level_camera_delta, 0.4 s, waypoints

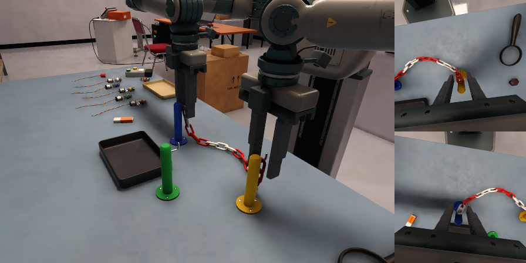R -28 291 663, 0 100 0, 53 0 -85, 40. L 133 292 410, 0 100 0, 53 0 -85, 40. Camera 386, 1 48 88, 100 -2 0

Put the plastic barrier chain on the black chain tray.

R499504501500500500476 L500504500500500500476
